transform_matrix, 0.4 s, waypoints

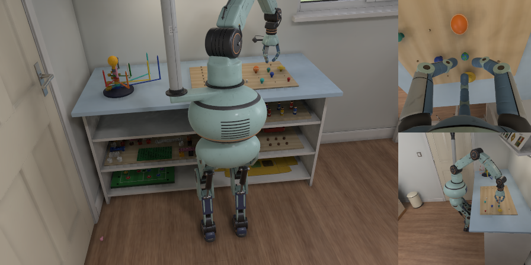R 450 -363 869, 0 1 -100, 74 -68 0, 32, tips 0 -24 146, 21 12 146, -21 12 146. Base. Camera -1275 254 1536, 84 -9 -54, -14 -99 -5
matrix: 0.677 0.736 0.001 0.450 0.736 -0.677 0.007 -0.363 0.006 -0.004 -1.000 0.869; gripper: 0.032; thumb: 0.000 -0.024 0.146; index: 0.021 0.012 0.146; middle: -0.021 0.012 0.146
base: 0.000 0.000 0.000

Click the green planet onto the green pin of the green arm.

matrix: 0.676 0.737 0.004 0.451 0.737 -0.676 0.002 -0.365 0.005 0.002 -1.000 0.814; gripper: 0.033; thumb: 0.000 -0.025 0.146; index: 0.022 0.012 0.146
